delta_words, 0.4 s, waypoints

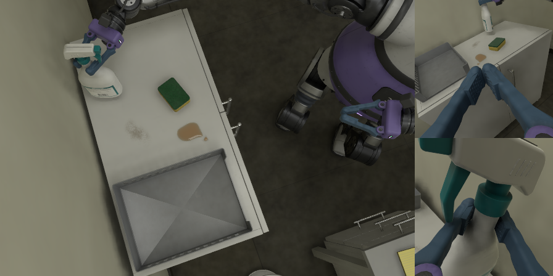R -323 833 384, -51 8 -85, -86 0 52, 24. L 349 808 241, -96 21 18, 18 0 98, 0. Camera 1046, 0 98 22, 100 0 0

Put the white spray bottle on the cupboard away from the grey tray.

R left 33 down 24 away 13 cw 4 close 24 L right 1 tipaway 0
